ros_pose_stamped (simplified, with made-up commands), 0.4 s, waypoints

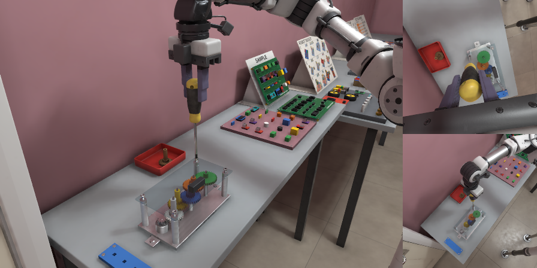R 552 325 1052, 0 -3 -100, -98 -21 1, 33. Base. Camera 12 692 1275, 73 -52 -44, -58 -82 1
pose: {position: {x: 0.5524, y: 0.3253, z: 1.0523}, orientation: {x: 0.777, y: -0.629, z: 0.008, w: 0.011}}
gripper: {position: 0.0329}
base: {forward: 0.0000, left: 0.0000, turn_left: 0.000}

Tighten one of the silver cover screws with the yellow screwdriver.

pose: {position: {x: 0.5542, y: 0.3253, z: 1.0502}, orientation: {x: 0.379, y: -0.925, z: 0.005, w: 0.013}}
gripper: {position: 0.0236}
